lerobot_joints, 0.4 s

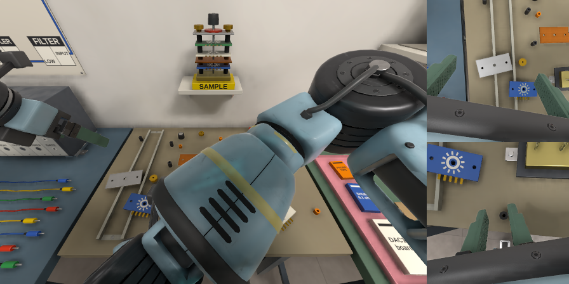R joints 137 -10 -102 122 -112 84 120, 330 104 60, 49 13 -86, 28 -96 1, 28. L joints 162 72 -109 128 -88 75 42, 477 300 215, 48 -12 -87, -25 -97 0, 110. Torso joints 343. Base. Head 0 43. Camera 218 0 439, 73 0 -68, 0 -100 0
{"right_j1.pos": 136.5, "right_j2.pos": -9.8, "right_j3.pos": -102.1, "right_j4.pos": 122.0, "right_j5.pos": -112.4, "right_j6.pos": 84.0, "right_j7.pos": 119.6, "right_grip.pos": 26, "left_j1.pos": 161.9, "left_j2.pos": 71.5, "left_j3.pos": -109.3, "left_j4.pos": 127.6, "left_j5.pos": -88.2, "left_j6.pos": 75.3, "left_j7.pos": 42.0, "left_grip.pos": 100, "t1.pos": 343.3, "forward.pos": 0.0, "left.pos": 0.0, "turn_left.pos": 0.0, "pan.pos": 0.1, "tilt.pos": 42.9}

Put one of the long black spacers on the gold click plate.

{"right_j1.pos": 136.0, "right_j2.pos": -9.8, "right_j3.pos": -102.5, "right_j4.pos": 122.0, "right_j5.pos": -113.1, "right_j6.pos": 83.9, "right_j7.pos": 119.7, "right_grip.pos": 26, "left_j1.pos": 161.8, "left_j2.pos": 71.6, "left_j3.pos": -109.4, "left_j4.pos": 127.6, "left_j5.pos": -88.2, "left_j6.pos": 75.2, "left_j7.pos": 42.0, "left_grip.pos": 100, "t1.pos": 343.7, "forward.pos": -0.1, "left.pos": 0.0, "turn_left.pos": 0.0, "pan.pos": 0.1, "tilt.pos": 42.8}
